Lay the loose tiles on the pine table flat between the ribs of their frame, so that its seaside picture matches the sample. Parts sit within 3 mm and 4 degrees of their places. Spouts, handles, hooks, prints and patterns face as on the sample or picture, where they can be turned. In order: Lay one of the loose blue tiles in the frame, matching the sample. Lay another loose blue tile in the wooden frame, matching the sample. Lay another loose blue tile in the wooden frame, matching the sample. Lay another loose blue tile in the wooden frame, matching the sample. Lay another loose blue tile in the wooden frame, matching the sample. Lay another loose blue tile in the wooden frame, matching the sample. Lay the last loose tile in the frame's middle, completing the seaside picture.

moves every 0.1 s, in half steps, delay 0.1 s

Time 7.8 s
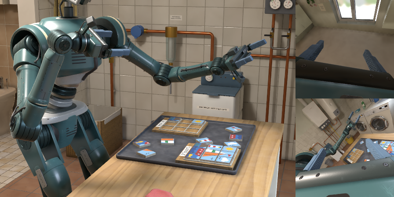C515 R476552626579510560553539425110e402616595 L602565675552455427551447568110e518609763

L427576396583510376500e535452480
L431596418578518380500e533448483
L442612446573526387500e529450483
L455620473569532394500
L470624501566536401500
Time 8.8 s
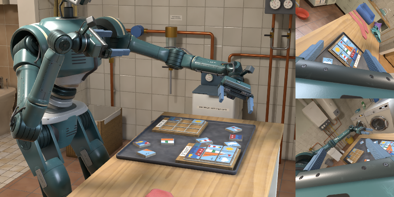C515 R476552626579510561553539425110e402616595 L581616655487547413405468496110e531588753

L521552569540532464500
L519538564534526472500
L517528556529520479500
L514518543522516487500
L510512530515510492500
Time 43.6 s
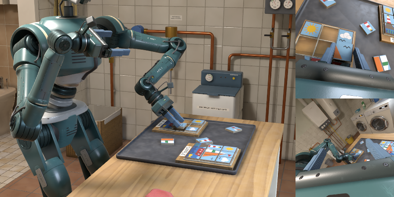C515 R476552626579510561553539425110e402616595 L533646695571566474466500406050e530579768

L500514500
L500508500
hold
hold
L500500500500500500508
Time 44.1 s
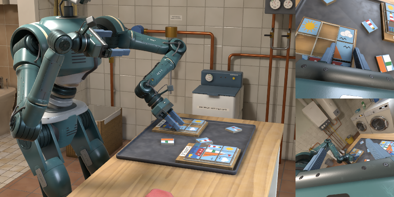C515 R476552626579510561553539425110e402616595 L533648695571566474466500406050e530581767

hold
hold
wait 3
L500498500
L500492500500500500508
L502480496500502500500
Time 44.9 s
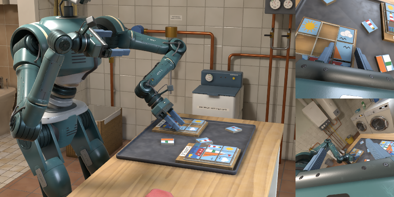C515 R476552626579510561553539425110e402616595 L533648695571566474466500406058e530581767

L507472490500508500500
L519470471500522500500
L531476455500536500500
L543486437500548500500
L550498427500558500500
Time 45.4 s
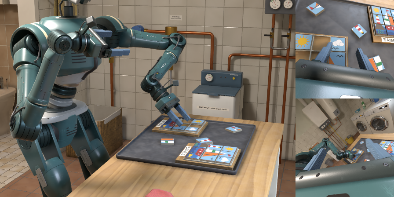C515 R476552626579510561553539425110e402616595 L538641687565566461448500414066e530575771

L553504421499562502500
L552506423499562502500e509464482
L546508431499556502500
L539510441498548499500
L526508462498532499500
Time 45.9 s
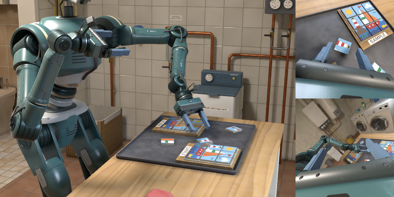C515 R476552626579510561553539425110e402616595 L550642669539566435414500449066e532566769

L514504480499516502500
L504500493500506500500
L501500498500502500500
hold
hold
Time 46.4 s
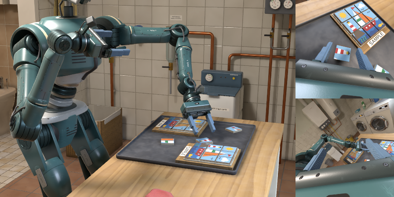C515 R476552626579510561553539425110e402616595 L554643664528565430407500463066e533564764

L498508499
L498518499500502500500
L499526497
L502526496500502500500
L499524497500502500500
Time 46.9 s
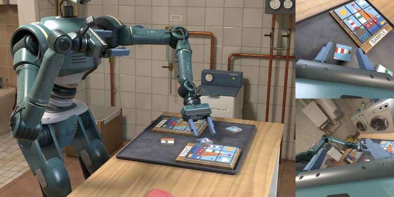C515 R476552626579510561553539425110e402616595 L554647663527565429407500464066e533566763

L500520500
L499512502
L502506501
hold
L500500500
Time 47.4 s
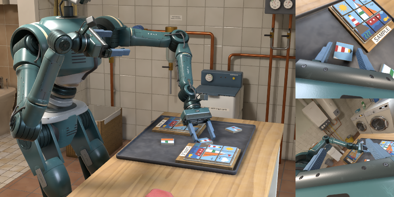C515 R476552626579510561553539425110e402616595 L554651663527565429406500465066e533570762

hold
hold
L500500500500500500482
hold
hold
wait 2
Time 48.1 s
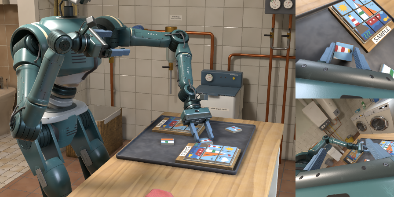C515 R476552626579510561553539425110e402616595 L554651663527565429406500465050e533570762

hold
L500496500
L500488500
L501474503500498500500
L499462506500492500500
L495462518500476500500
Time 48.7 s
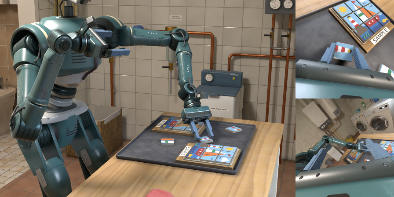C515 R476552626579510561553539425110e402616595 L554648663527565429407500464049e533568763

L494468530500460500500
L494480544500446500500
L492492552501438498500
L490500555501434498500
L492500556501432498500
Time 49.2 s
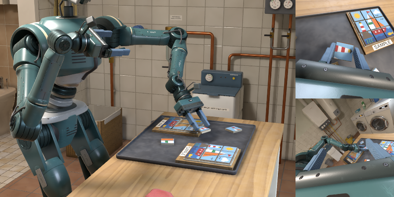C515 R476552626579510561553539425110e402616595 L552641673552565445427500432049e532569768

L492500556500430500500e506520465
L489500557500430500500
L489500557503432499500
L489500557503432499500
L489500557501430498500
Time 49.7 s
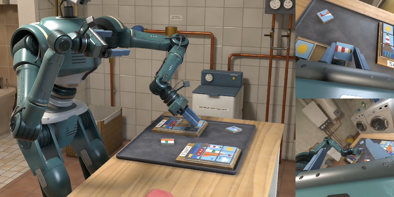C515 R476552626579510561553539425110e402616595 L549641688574566485481500402049e533575761

L488500559501430498500
L486500558503430499500
L486500558502432501500e499512475
L487500556500432500500e503492472
L487498556501432498500e507474477
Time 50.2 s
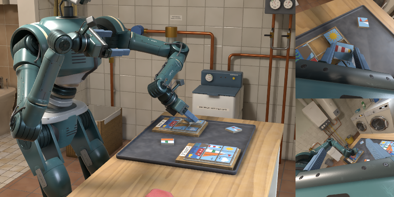C515 R476552626579510561553539425110e402616595 L546642703568566532543500410049e533582753

L485500557501432498500e507470481
L486502555500432500500e506470492
L486504549500438500500e504474496
L488506541500448500500e504476497
L491504527500466500500e503482499
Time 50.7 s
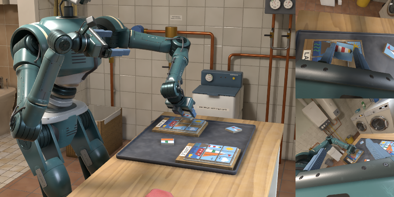C515 R476552626579510561553539425110e402616595 L542642718537565566587500450049e534575749

L495502513500482500500e502486496
hold
L499500502500498500500
hold
L500500500
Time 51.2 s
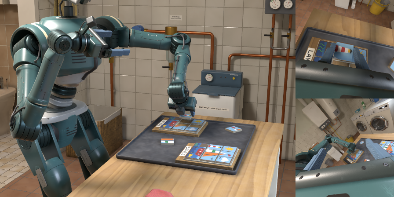C515 R476552626579510561553539425110e402616595 L541643722526565571594500466049e535572749

hold
L500504500
L502510501e501494494
L501514503500502500500e501492489
L501516503e501492489
L501514503
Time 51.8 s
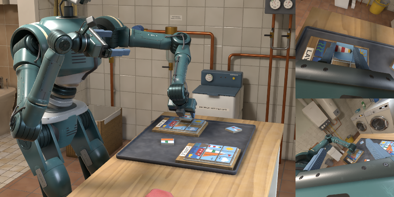C515 R476552626579510561553539425110e402616595 L541645722526565571594500465049e535571748

L500512500
L500508500
L500504500
hold
hold
L500500500500500500504
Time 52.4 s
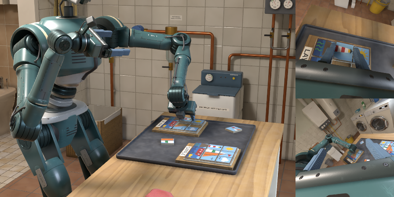C515 R476552626579510561553539425110e402616595 L541647722526566571594500465049e535571747

hold
hold
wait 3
L500496500
L500492500500500500513
L505484498500502500500
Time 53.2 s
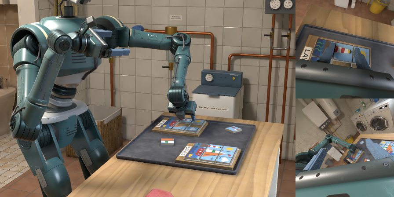C515 R476552626579510561553539425110e402616595 L541647722526565571594500465053e535571747

L515476492500506500500
L543474481500516500500
L571480471501526498500
L598490462501536498500
L614496452501542498500e500484473
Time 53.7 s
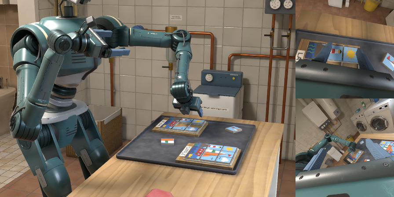C515 R476552626579510561553539425110e402616595 L548642720532565569591500458066e535568746

L622502449503544499500e498488472
L622506449501546498500e498496472
L610508455501542498500e497502483
L591510461501536498500e498522490
L561510472500524500500e498522499
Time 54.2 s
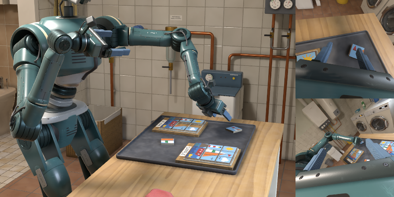C515 R476552626579510561553539425110e402616595 L580642706557564551566500425066e535566740

L531506487498514499500
L512502495
L503502499
hold
hold
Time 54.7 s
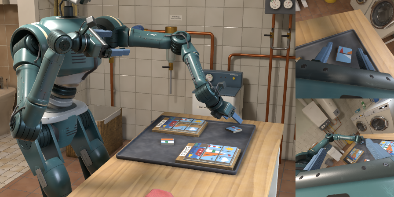C515 R476552626579510561553539425110e402616595 L589643702564563544557500418066e535569739

L501508498
L502518496500502500500
L503526495500504500500
L503528495
L502526496500502500500
L501522498
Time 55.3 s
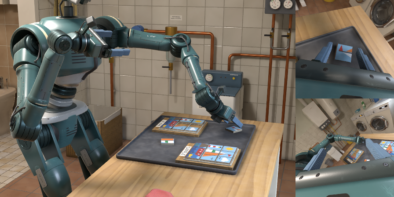C515 R476552626579510561553539425110e402616595 L590648701564563543556500417066e534572738

L500512500
L500506500
hold
L500502500
L500500500500500500482
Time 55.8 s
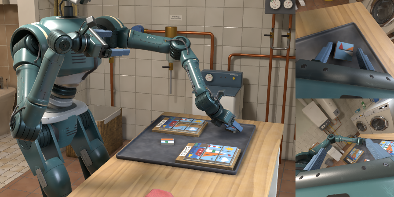C515 R476552626579510561553539425110e402616595 L590651701564564542555500417066e534574737

hold
hold
hold
hold
hold
L500496500
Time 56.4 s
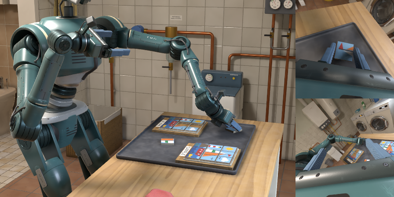C515 R476552626579510561553539425110e402616595 L590652701564564542555500417050e534574737

L500488500
L498474499500502500500
L496462500501508498500
L489458499502522496500
L481466502504536496500
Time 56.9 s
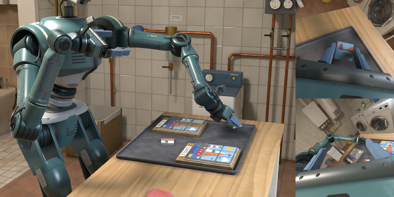C515 R476552626579510561553539425110e402616595 L589645701567563540551500414050e534571739

L473478500504550493500e502488575
L469488500503560490500e497506590
L467494499503562490500e492504592
L465496498500564491500e484508595
L465496498500564491500e475514604
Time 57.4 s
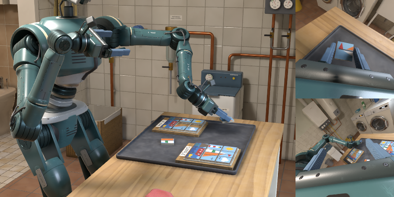C515 R476552626579510561553539425110e402616595 L581641701583556503504500400050e534567759

L464496500499564493500e467510606
L464496500498564495500e461502599
L464496500497564496500e454500596
L462500499498564499500e452500586
L464500500498564499500
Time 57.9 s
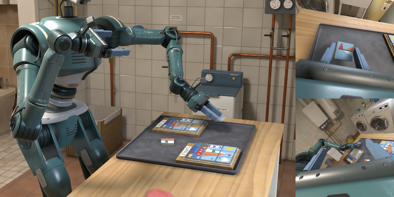C515 R476552626579510561553539425110e402616595 L572639701573551455448500415050e525569785

L464502500499564502500
L463502502503564504500
L464504500504560504500
L466504501504556504500
L466504501504558504500
